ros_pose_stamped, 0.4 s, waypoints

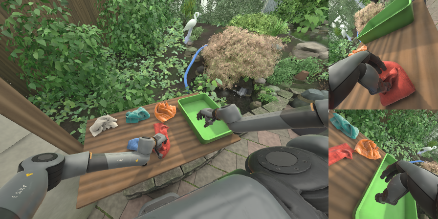R 440 -399 174, 0 0 -100, 100 0 0, 45, tips 16 16 124, 26 77 125, 6 78 125, -15 78 121. L 441 -118 33, 2 -3 -100, -60 80 -3, 36, tips 17 -20 124, 26 -73 125, 6 -73 125, -15 -73 121. Base. Camera 125 -27 745, 64 -23 -73, -33 -94 0
right_pose: {position: {x: 0.4404, y: -0.3989, z: 0.1738}, orientation: {x: -0.706, y: -0.708, z: 0.001, w: 0.001}}
right_gripper: {position: 0.0448}
right_thumb: {thumb_x: 0.0164, thumb_y: 0.0163, thumb_z: 0.1237}
right_index: {index_x: 0.0263, index_y: 0.0774, index_z: 0.1247}
right_middle: {middle_x: 0.0056, middle_y: 0.0778, middle_z: 0.1250}
right_ring: {ring_x: -0.0153, ring_y: 0.0778, ring_z: 0.1210}
left_pose: {position: {x: 0.4412, y: -0.1175, z: 0.0331}, orientation: {x: -0.317, y: 0.948, z: -0.016, w: 0.008}}
left_gripper: {position: 0.0364}
left_thumb: {thumb_x: 0.0166, thumb_y: -0.0202, thumb_z: 0.1237}
left_index: {index_x: 0.0259, index_y: -0.0730, index_z: 0.1246}
left_middle: {middle_x: 0.0056, middle_y: -0.0732, middle_z: 0.1245}
left_ring: {ring_x: -0.0149, ring_y: -0.0731, ring_z: 0.1212}
base: {forward: 0.0000, left: 0.0000, turn_left: 0.000}

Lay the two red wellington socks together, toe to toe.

right_pose: {position: {x: 0.4402, y: -0.3987, z: 0.1740}, orientation: {x: -0.706, y: -0.708, z: 0.001, w: 0.001}}
right_gripper: {position: 0.0451}
right_thumb: {thumb_x: 0.0166, thumb_y: 0.0166, thumb_z: 0.1237}
right_index: {index_x: 0.0262, index_y: 0.0772, index_z: 0.1247}
right_middle: {middle_x: 0.0056, middle_y: 0.0779, middle_z: 0.1249}
right_ring: {ring_x: -0.0152, ring_y: 0.0773, ring_z: 0.1210}
left_pose: {position: {x: 0.4393, y: -0.1143, z: 0.0637}, orientation: {x: -0.316, y: 0.946, z: -0.071, w: 0.027}}
left_gripper: {position: 0.0394}
left_thumb: {thumb_x: 0.0166, thumb_y: -0.0182, thumb_z: 0.1237}
left_index: {index_x: 0.0259, index_y: -0.0738, index_z: 0.1246}
left_middle: {middle_x: 0.0056, middle_y: -0.0740, middle_z: 0.1245}
left_ring: {ring_x: -0.0150, ring_y: -0.0750, ring_z: 0.1213}
